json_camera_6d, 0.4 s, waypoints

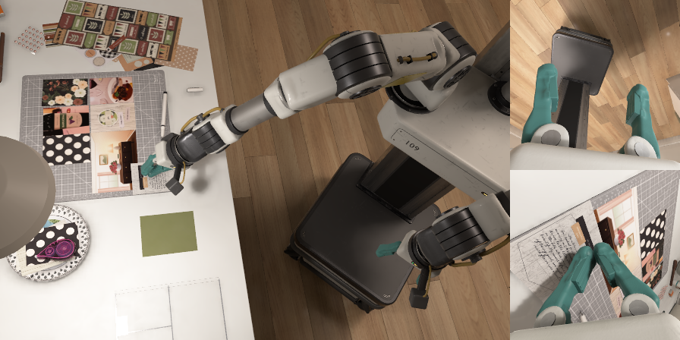R -230 0 995, -76 37 53, -63 -22 -75, 0. L 272 174 843, -15 42 90, -81 -58 14, 72. Camera 963, 15 -42 -89
{"right": {"position": [-0.230, 0.000, 0.995], "rotation": [0.159, 0.904, -0.397, -0.627, -0.218, -0.747], "gripper": 0.000}, "left": {"position": [0.272, 0.174, 0.843], "rotation": [-0.575, 0.700, -0.424, -0.805, -0.576, 0.139], "gripper": 0.072}}

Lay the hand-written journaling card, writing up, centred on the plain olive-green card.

{"right": {"position": [-0.230, 0.008, 1.014], "rotation": [0.156, 0.905, -0.396, -0.627, -0.219, -0.747], "gripper": 0.000}, "left": {"position": [0.272, 0.174, 0.843], "rotation": [-0.575, 0.700, -0.424, -0.805, -0.577, 0.138], "gripper": 0.072}}
